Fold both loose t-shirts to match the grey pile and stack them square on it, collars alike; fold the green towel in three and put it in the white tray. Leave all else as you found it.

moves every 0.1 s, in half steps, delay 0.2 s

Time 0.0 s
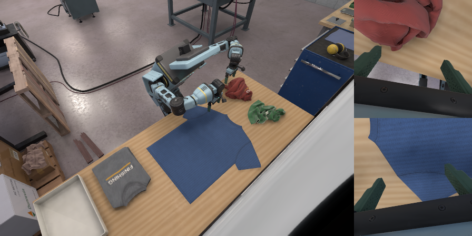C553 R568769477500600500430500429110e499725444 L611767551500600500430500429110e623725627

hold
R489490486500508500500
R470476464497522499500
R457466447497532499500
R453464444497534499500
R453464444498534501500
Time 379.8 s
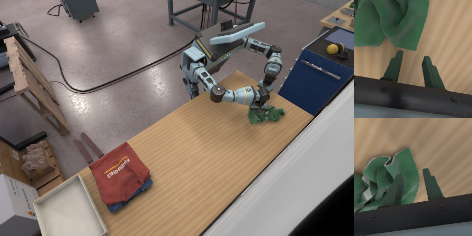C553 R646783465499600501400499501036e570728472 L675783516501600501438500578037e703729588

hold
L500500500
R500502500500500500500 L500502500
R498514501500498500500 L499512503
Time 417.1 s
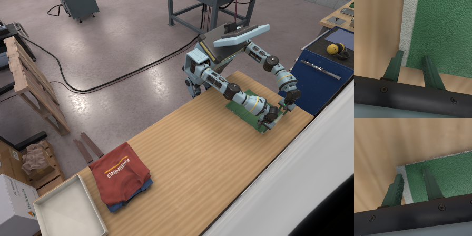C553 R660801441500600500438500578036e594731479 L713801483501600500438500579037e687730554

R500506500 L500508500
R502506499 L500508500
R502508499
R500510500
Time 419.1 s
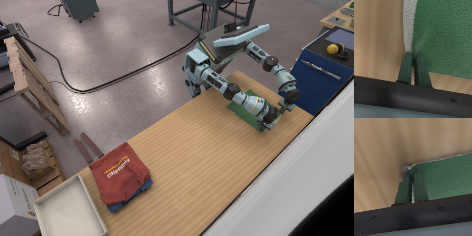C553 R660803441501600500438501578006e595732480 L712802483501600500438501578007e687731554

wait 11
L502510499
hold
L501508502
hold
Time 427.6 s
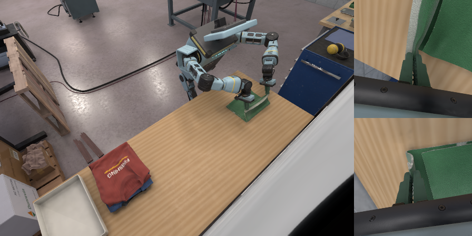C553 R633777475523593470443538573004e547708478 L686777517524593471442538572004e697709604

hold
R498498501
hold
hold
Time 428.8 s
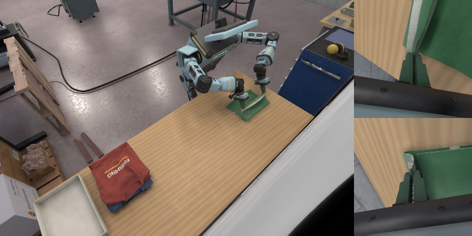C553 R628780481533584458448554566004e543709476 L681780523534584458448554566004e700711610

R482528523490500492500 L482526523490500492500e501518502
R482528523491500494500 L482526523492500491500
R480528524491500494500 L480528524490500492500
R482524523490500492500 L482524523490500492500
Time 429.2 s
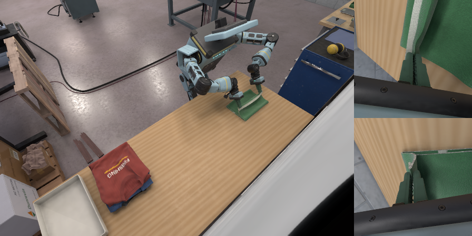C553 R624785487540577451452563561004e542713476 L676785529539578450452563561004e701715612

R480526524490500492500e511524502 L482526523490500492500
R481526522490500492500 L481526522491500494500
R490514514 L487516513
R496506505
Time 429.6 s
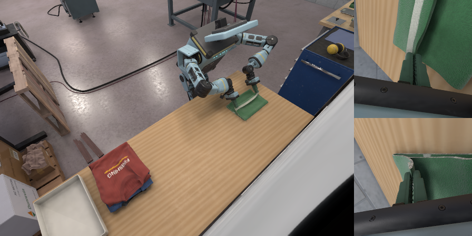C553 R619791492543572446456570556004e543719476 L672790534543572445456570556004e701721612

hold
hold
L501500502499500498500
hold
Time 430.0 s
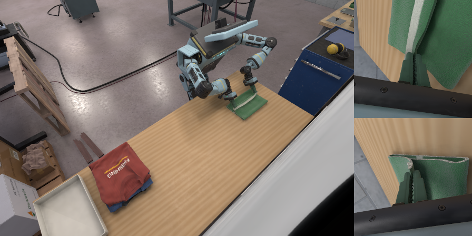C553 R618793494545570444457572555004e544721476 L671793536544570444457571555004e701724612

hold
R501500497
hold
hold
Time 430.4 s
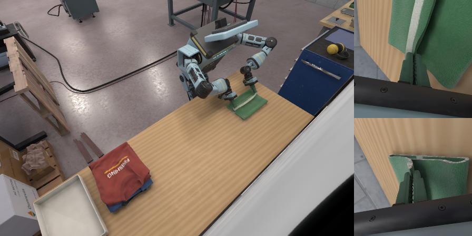C553 R618793494545570444457572555004e544721476 L671792536544569443457572555004e701724612

hold
R496502505497500499500 L496504505
R492504510496500498500 L494506509499500498500
R491506513496500498500 L490508511496500498500
R491506513496500498500 L490506511496498498500
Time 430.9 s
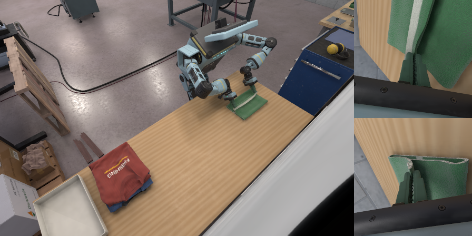C553 R617793494545569443457572554004e544721476 L670793537544569443457572555004e701724612

R490508514 L490506511
R490506511497500499500 L492506510498500497500
R494504506 L494504506
hold
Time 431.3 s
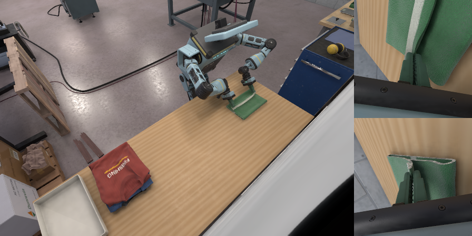C553 R615794497546567442458574553004e545723476 L668794539546568443458573553004e701727612

R500500500499500498500
hold
hold
R498500501500500500532 L500500500500500500532
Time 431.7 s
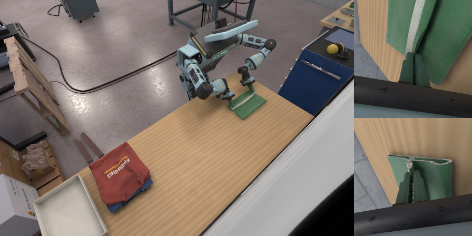C553 R615795498546567441458575552004e546724476 L668795539546567442459574553004e701727612

R498496504 L498496504
R494494506 L494492506e499494498
R495492508 L493492507498500501500e500492500
R494492509 L494492506
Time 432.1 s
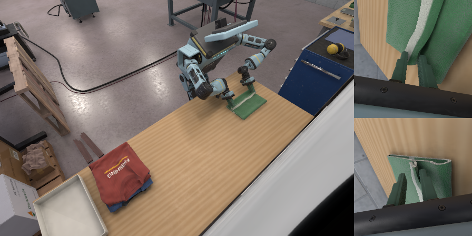C553 R615794498546567441458575552032e546724476 L667794540546567442458574553027e701727612

R492492510501500502500 L494492509
R492490510 L493490511
R492490510 L493490511
R492490510 L492490510
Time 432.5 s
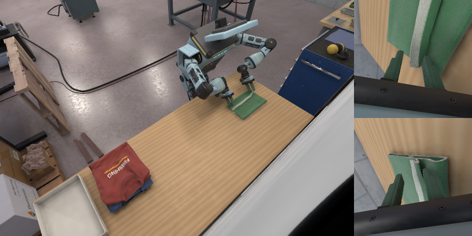C553 R613792500546567442458574552036e546723476 L666793542546567442458574552036e701726612

R492488510503500501500 L490488511501500502500
R492488510 L492488510504500502500
R492490510504500502500 L492490510504500502500
R492490510 L492490510504500502500
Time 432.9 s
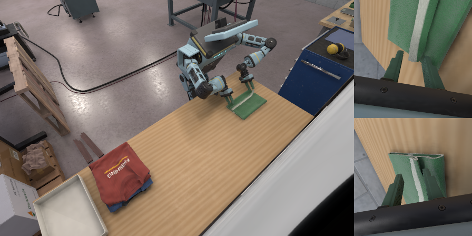C553 R611790502546568443458573553036e545723476 L664790544545568442458574553036e701725613

R492488510502500503500 L492490510504500502500
R492488510503502505500 L492488510504500502500
R492490510505500504500 L492488510504500502500
R492490510504500502500 L493490507504500502500
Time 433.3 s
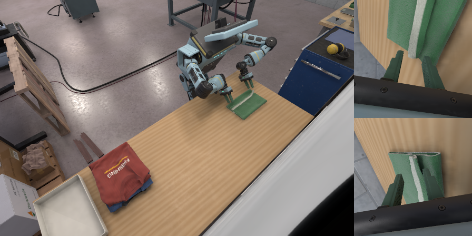C553 R610788504544570444456571555036e545721476 L663788546544570444456571555036e701724614

Re503490501 L494494506
L498498501501500502500
hold
hold
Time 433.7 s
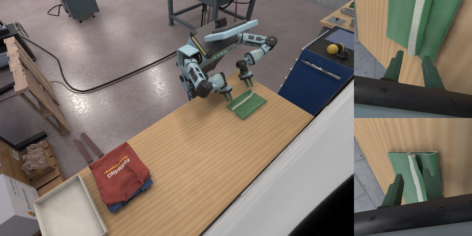C553 R608786506543572445455570556036e545719476 L661786548543572446456570557036e701722614

R503500501511500510528 L499500498510500508528
R505500504522500519500 L495500496521500518500e500472500
R507498503527500521500 L494498494526500522500
R505498504527500521500 L494498494526500522500
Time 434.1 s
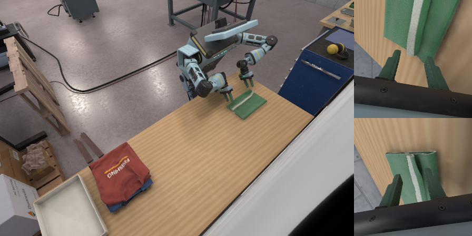C553 R609786506539577449452564560048e544718476 L661786548540576450452564560053e702722614

R505498504527500521500 L494498494526500522500
R506498506527500521500 L494496494527500521500
R508496505527500521500 L494496494528500522500
R507496503524500520500e503486501 L494496494524500520500
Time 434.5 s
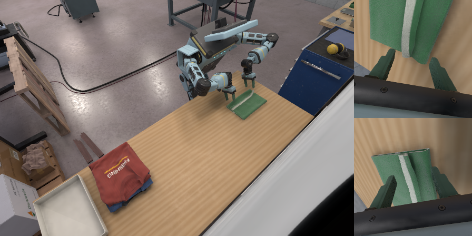C553 R610786507527590466444543571064e542714475 L660786546527590466444544570064e701716614

R504498502516500514500 L495498496513500513500e497486492
hold
L500498500501500502500
hold
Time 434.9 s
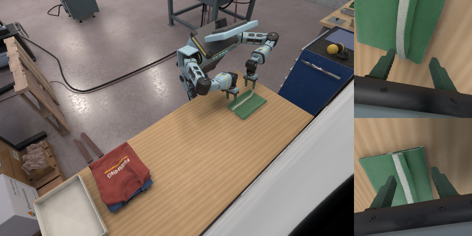C553 R611785508516597480440525576064e542712476 L659785545516596479440527575064e701713612

hold
R507506496506500506500 L503506493505500504500
R514510491513500509500 L505510485513500509500
R517512489516498511500 L509512480516500511500
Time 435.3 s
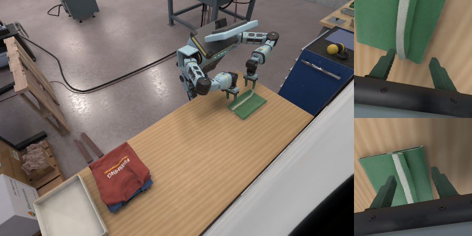C553 R611785508515597480440525576064e542712476 L659785545515597480440525576064e701712612

R517512489515498512500 L509512480515500512500
R517512489515500512500 L507510481516500514500
R517512489515500512500 L505510482516500514500
R517512489515500512500 L507510481515500512500
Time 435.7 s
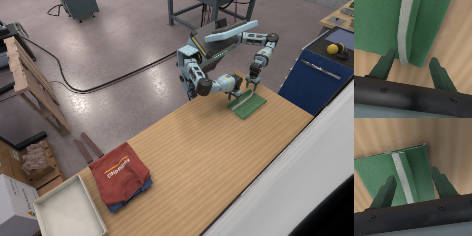C553 R615788505507599491438511578064e544714476 L660787541507599491438511578064e700713608

R517512489515500512500 L507510481515500512500
R517510489515500512500 L507510481515500512500
R515512490515500512500 L506512484514500510500
R510516494510500508500 L505516490509500506500
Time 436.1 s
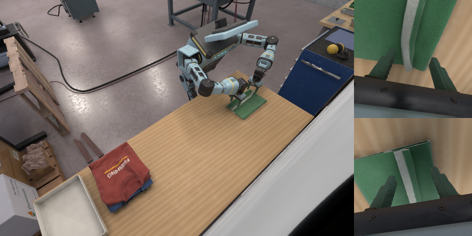C553 R618790503498600503438497578064e548717477 L662789537498600503438496578064e698716603

R503520498 L502520496505500504500
R498522501503500501500 L500522500
R498522501503500501500 L500522500503500501500
R502520499501500502500 L500522500503500501500
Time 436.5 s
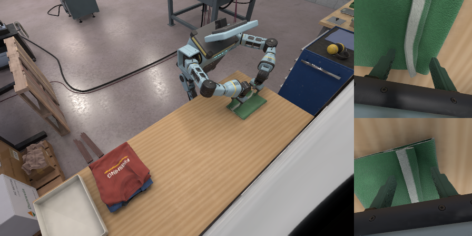C553 R620794502493599509438489578064e552721478 L662793535493599509438488578064e696719599

R500520500501500502500 L499520503501500502500
R494514509 L494512509
R486504516 L486504516
R484500520500500500500e493492497 L484500520e503492508
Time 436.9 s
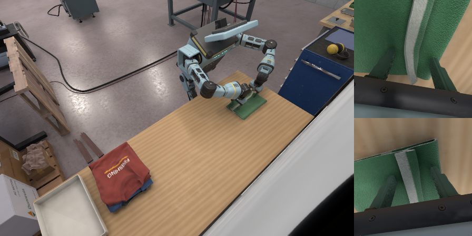C553 R620799502492599510438487577064e552723479 L662798536492599511438487578064e696722598

R484500520 L484500520
R484500520 L486500519501500502500
R483500518 L484500520
R483500518 L484498520
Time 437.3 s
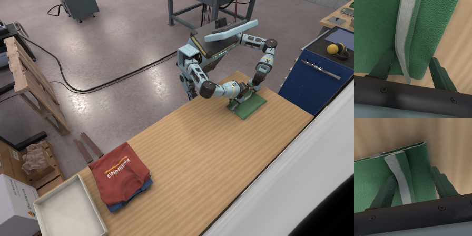C553 R616799506492599510438487577064e551723478 L659798540492599510438487578064e696721600

R484500520 L484498520
R486498519 L486498519
R487496517 L486496516
R486494516 L486494516
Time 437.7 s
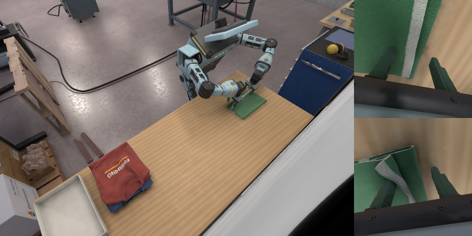C553 R613799510492599510438487577064e549723477 L656798544491599511439486578064e697721602

R486494516 L486494516
R486494516 L486494516
R488492515 L488494515499500498500
R493486507495500496500 L495486510494500494500
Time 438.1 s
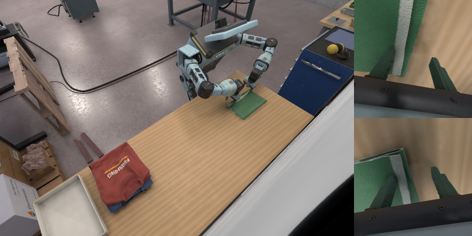C553 R610797514492599511438487577064e548722477 L653796547491599511439486578064e698721604

R496480498489500490500 L504480502489500490500e505478511
R497476492485500488500 L509476499486500490500e504476514
R499476491485500488500 L509476499485500488500e505478516
R500476493485500488500 L509476499485500488500
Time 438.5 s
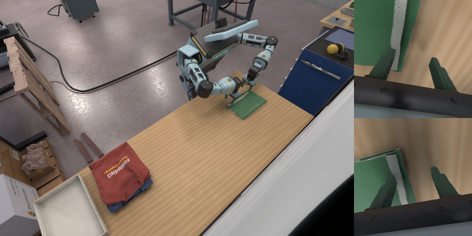C553 R609794515496600505438494578064e546720476 L652793549496600505438494578064e699718606

R499480491485500488500 L509478499485500488500
R503484482483500487500 L515482493484500486500
R507492477481500486500 L520492487481500486500
R510496475480500484500e492486498 L524496485480500484500
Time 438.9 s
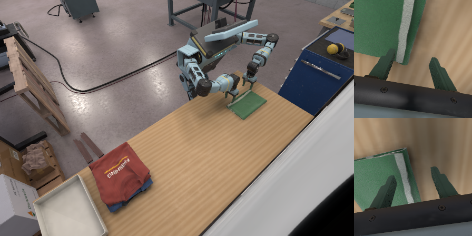C553 R609789513505600494438508578064e543716476 L654788549505600494438508578064e700714609

R508496476481500486500 L523496488481500486500
R505496485489500490500 L512496493489500490500
R501500494495500496500
hold
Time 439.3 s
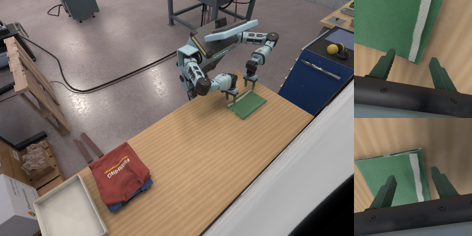C553 R610788507516597481440525576064e542713476 L659787546515597480440525576064e701713612

R500500500
R500502500501500502496 L502502499500500500497
R502512499505500504500 L503512498502500503500
R502524496509500506500 L505524497506500506500
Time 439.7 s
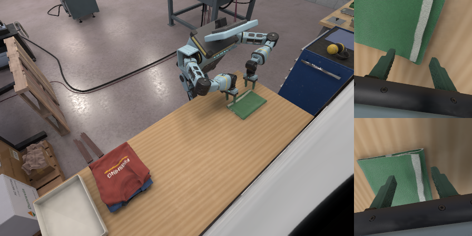C553 R610788507517596479440526575063e541713476 L659787546516597480440526576064e701713611

R504530495510500508500 L506530494510502508500
R504530495508502509500 L503530493510502508500
R502528496 L502528496
R502526496 L502526499
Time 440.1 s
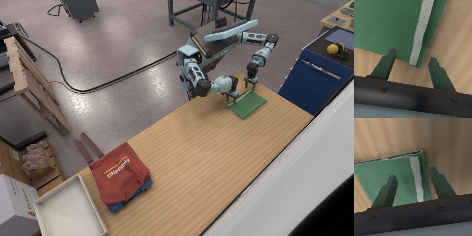C553 R611793506512598485439519577060e542716476 L660792545512598485439519577061e701716611

R501526497 L502526499e498508494
R501524497 L502524496
R502514499502500499500 L502514496
R502504499
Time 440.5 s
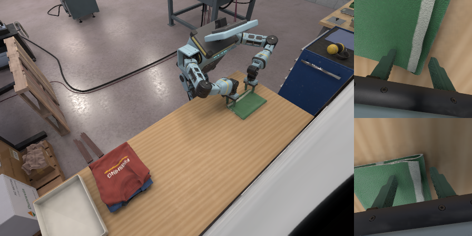C553 R611799506510599486439517577060e544719476 L660798544511598486439518578061e700719609

hold
hold
R500502500
R500504500 L500502500
R500504500 L500504500
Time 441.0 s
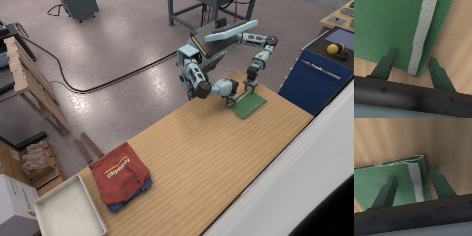C553 R612800505510599487439517577060e543721476 L660799544511598486439518578061e700719609

R502504499 L500506500
R502504499 L502506499
R500506500 L502506499
R500504500
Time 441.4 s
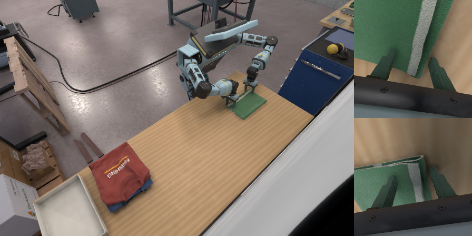C553 R612801505510599487439517577060e544721476 L660800544511598486439518578061e700720609

R500504500 L500504500
R502504499 L500506500
R502506499 L500506500
R500506500 L501506497
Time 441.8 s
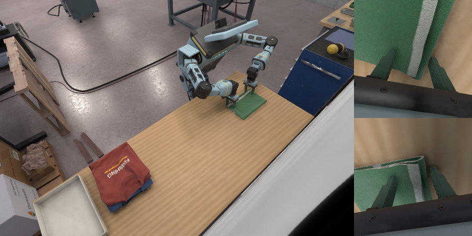C553 R612802505510599487439517577060e544722476 L661801544511598486439518577061e700720608

hold
L501506497
R500506500
L502504499
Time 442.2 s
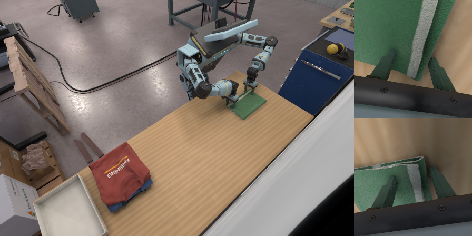C553 R612802505511599486439517577060e544722476 L661801544511598486439518578061e700721608

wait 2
R499506498500500500460 L501504497500500500460
R499506498500500500460 L501504497500500500460
R501504497500500500490 L501504497499500498460
R498504501500500500490 L500504500499500498490
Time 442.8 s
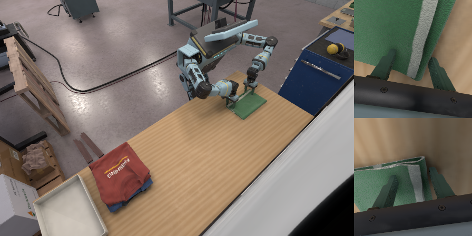C553 R612802505510599487439517577051e544722476 L661801544510599487439517578060e700721608

R497506502501500502490 L499504503500500500490
R500504500501500502490 L500506504501500502490
R500506500501500502490 L499506503501500502490
R500506500500500500490 L499506503503500501490
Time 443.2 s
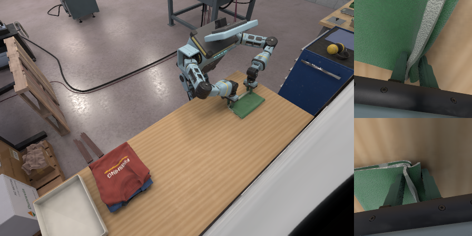C553 R612802505511598486439518577025e544722476 L661801543511598485440519577022e700721608

R500504500500500500490
R499506498501500502490 L501504502500498500490
R500506500501500502490 L499506503501500502490
R498506501501500502490 L501506502503500501490
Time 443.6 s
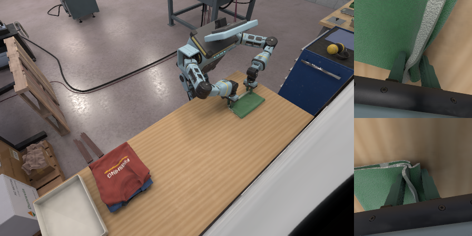C553 R612802505511598486439518577029e544722476 L661801543511598486440518578020e700721608

R498506501501500502490 L501506502503500501490
R498506501501500502491 L500508504503500501492
R498506501501500502493 L500508504501500502493
R497506502501500502493 L500508504503500501495
